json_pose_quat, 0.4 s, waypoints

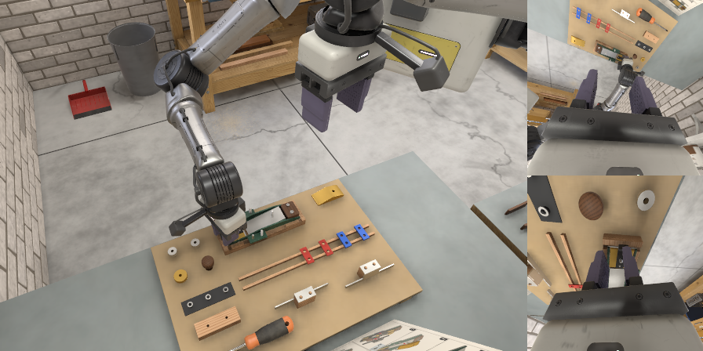R 467 -186 82, 0 0 -100, -33 -95 0, 25. L 439 -1 502, 0 0 -100, 93 -36 0, 52. Base. Camera 807 115 808, -56 -33 -76, -52 86 0
{"right": {"position": [0.467, -0.186, 0.082], "rotation": [0.002, -0.986, 0.165, -0.001], "gripper": 0.025}, "left": {"position": [0.439, -0.001, 0.502], "rotation": [0.001, -0.825, -0.566, -0.002], "gripper": 0.052}, "base": [0.000, 0.000, 0.000]}

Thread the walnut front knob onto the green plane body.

{"right": {"position": [0.528, -0.191, 0.077], "rotation": [0.002, -0.984, -0.178, 0.000], "gripper": 0.043}}
